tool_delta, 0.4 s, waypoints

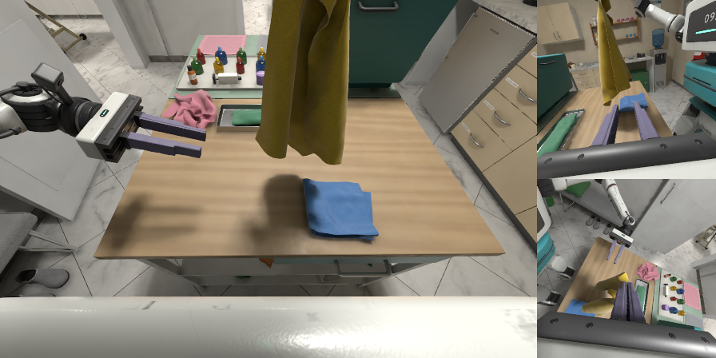R 61 13 307, -60 78 19, -13 -33 94, 2. L -139 278 280, 96 27 -3, -3 0 -100, 34. Base. Head 0 55. Camera 1309, 0 82 57, 100 0 0

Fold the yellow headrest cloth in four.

R501496499512506476501 L509500514490493504500 B500500500
